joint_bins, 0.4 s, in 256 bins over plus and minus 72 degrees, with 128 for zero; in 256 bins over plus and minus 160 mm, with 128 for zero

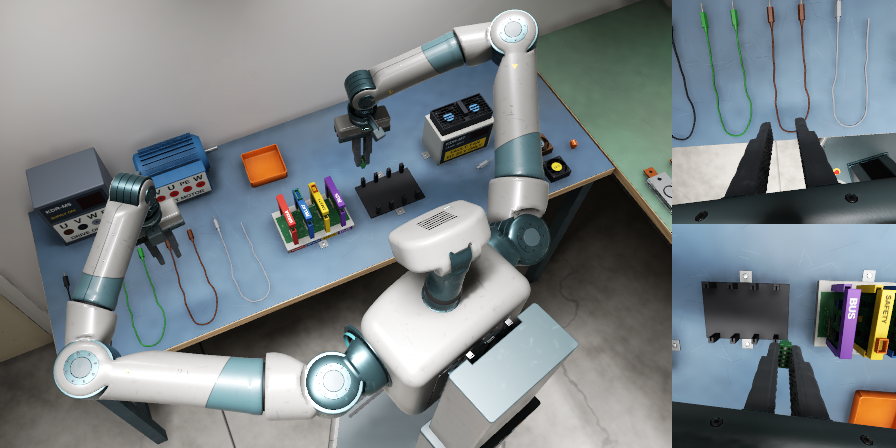R joints -58 139 58 116 -72 72 87, 537 -219 168, -1 1 -100, 37 93 1, 13. L joints 101 53 -85 104 100 -101 41, 580 321 227, 0 0 -100, -19 -98 0, 28. Torso joints 643. Base. Camera -206 400 1478, 42 -29 -86, -62 -78 -3

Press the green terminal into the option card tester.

128 127 128 129 128 128 128 0 128 127 128 129 128 128 129 56 128 145 202 138
